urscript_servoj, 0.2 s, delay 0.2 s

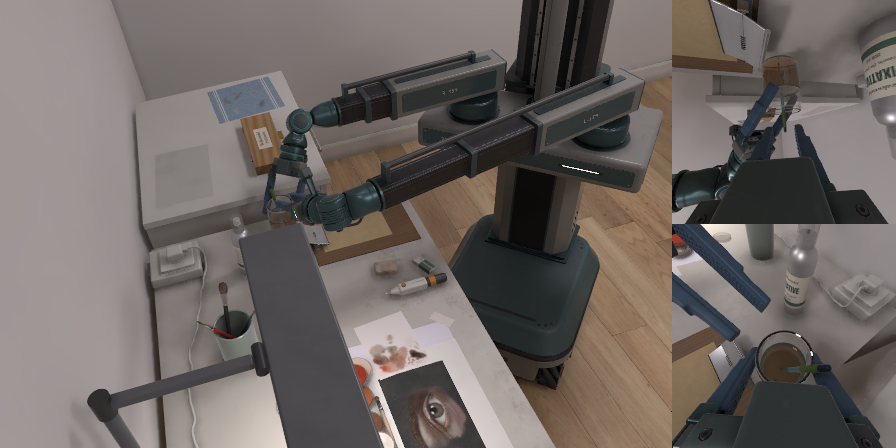R joints 42 49 49 36 -62 -57, 583 -492 66, 69 6 -72, 9 -100 0, 71. L joints -33 157 207 64 -82 94, 598 -446 135, -38 -82 -43, 91 -42 0, 30. Torso joints 499. Camera 1503 309 1097, -61 -42 -67, -49 87 -10
servoj([0.7412, 0.049, 0.049, 0.6222, -1.0819, -0.9941]) # right
rq_move(28) # right
servoj([-0.5826, 0.157, 0.207, 1.1240, -1.4341, 1.6362]) # left
rq_move(159) # left
set_torso([0.499])

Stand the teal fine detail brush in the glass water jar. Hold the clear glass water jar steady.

servoj([0.7411, 0.049, 0.049, 0.6229, -1.0827, -0.9933]) # right
rq_move(0) # right
servoj([-0.4905, 0.153, 0.202, 1.2552, -1.5122, 1.5859]) # left
